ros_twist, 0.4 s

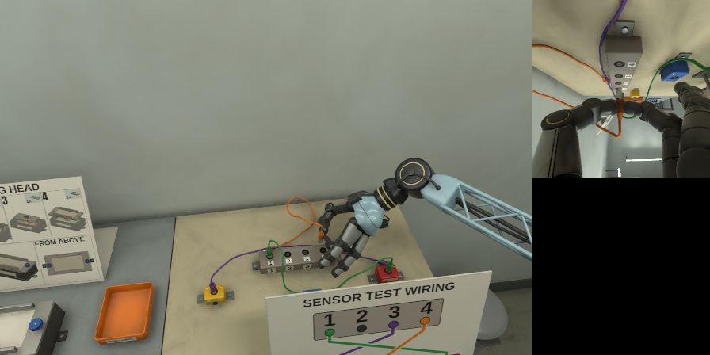R 725 47 953, -10 77 -63, -100 -9 4, 6, tips 0 -17 159, 30 93 177, 0 12 161, -30 93 177. Base. Camera 169 183 1719, 72 1 -69, -3 -100 -4

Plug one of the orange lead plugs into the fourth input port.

twist: {linear: {x: 0.005, y: -0.017, z: -0.038}, angular: {x: 0.02, y: 0.00, z: 0.00}}
gripper: {position: 0.000}
thumb: {thumb_x: 0.000, thumb_y: 0.000, thumb_z: 0.000}
index: {index_x: 0.000, index_y: 0.000, index_z: 0.000}
middle: {middle_x: 0.000, middle_y: 0.000, middle_z: 0.000}
ring: {ring_x: 0.000, ring_y: 0.000, ring_z: 0.000}
cmd_vel: {linear: {x: 0.000, y: 0.000}, angular: {z: 0.000}}
